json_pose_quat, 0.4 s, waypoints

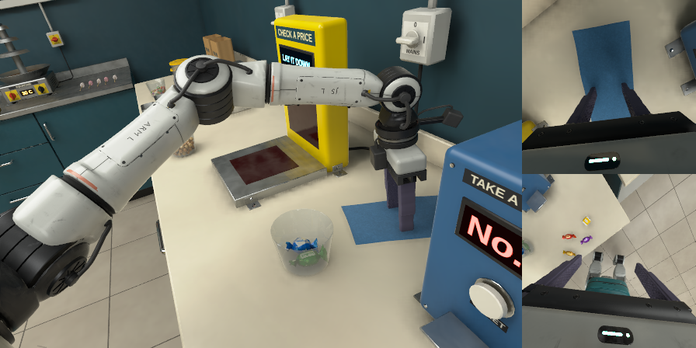R 371 33 322, 0 0 -100, 0 -100 0, 128. L 432 659 16, 9 4 -100, 39 -92 0, 60. Camera 434 116 457, -41 75 -52, 91 39 -15
{"right": {"position": [0.371, 0.033, 0.322], "rotation": [0.001, -1.000, 0.000, -0.001], "gripper": 0.128}, "left": {"position": [0.432, 0.659, 0.016], "rotation": [0.010, -0.979, -0.198, -0.046], "gripper": 0.060}}

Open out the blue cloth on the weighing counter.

{"left": {"position": [0.372, 0.733, 0.017], "rotation": [0.016, -0.925, -0.378, -0.041]}}
